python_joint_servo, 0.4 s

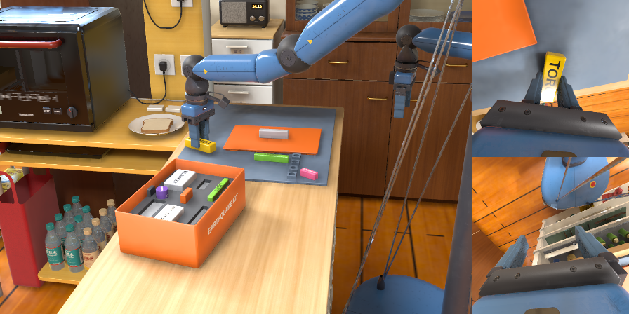R joints 1 -50 144 0 -94 -1, 145 -218 81, 0 0 -100, 0 100 0, 94. L joints -6 43 40 0 -83 -6, 662 156 39, 0 0 -100, 20 98 0, 31. Torso joints 754. Base. Camera -122 1528 707, 40 -82 -42, -90 -42 -3
right.servo_j([0.014, -0.876, 2.521, -0.004, -1.644, -0.014])
right.gripper.move(0.094)
left.servo_j([-0.102, 0.747, 0.705, 0.003, -1.450, -0.099])
left.gripper.move(0.031)
torso.move(0.754)
base.move(0.000, 0.000, 0.000)

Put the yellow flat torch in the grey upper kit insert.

right.servo_j([0.004, -0.876, 2.521, -0.005, -1.645, -0.004])
left.servo_j([-0.029, 0.664, 1.099, 0.002, -1.767, -0.007])
left.gripper.move(0.022)
